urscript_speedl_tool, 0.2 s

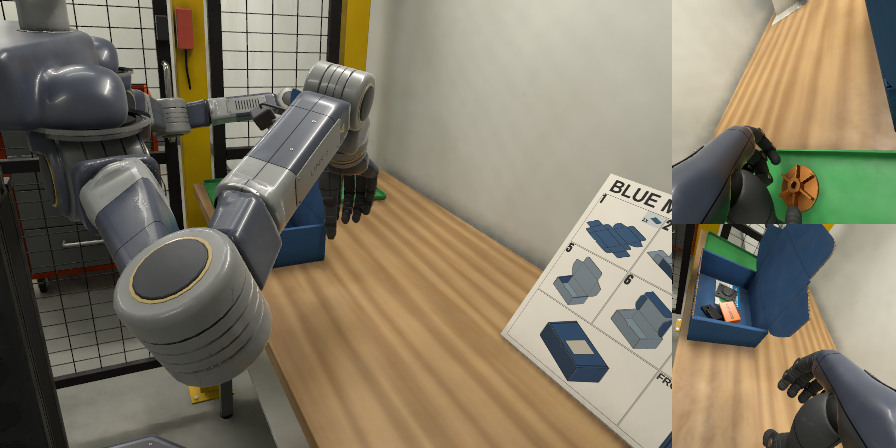R 15 297 682, 0 100 0, 20 0 98, 46, tips 14 17 124, 21 78 125, 4 77 125, -13 77 122, -27 80 109. L -24 439 1223, 0 100 0, -85 0 53, 33, tips 16 -14 112, 15 -79 111, 6 -44 75, -10 -40 66, -22 -39 59. Base. Camera 1321, 2 40 91, 100 -6 0

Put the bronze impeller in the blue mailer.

speedl(in_tool([0.000, 0.000, 0.000, 0.00, 0.00, 0.00]), a=5) # right
rq_move(134) # right
set_thumb([0.000, 0.000, 0.000]) # right
set_index([0.000, 0.000, 0.000]) # right
set_middle([0.000, 0.000, 0.000]) # right
set_ring([0.000, 0.000, 0.000]) # right
set_little([0.000, 0.000, 0.000]) # right
speedl(in_tool([0.001, 0.000, 0.026, 0.00, 0.00, 0.00]), a=5) # left
rq_move(184) # left
set_thumb([0.006, -0.006, 0.000]) # left
set_index([0.002, 0.007, 0.000]) # left
set_middle([0.000, 0.000, 0.000]) # left
set_ring([0.000, 0.000, 0.000]) # left
set_little([0.000, 0.000, 0.000]) # left
set_base([0.000, 0.000, 0.00])
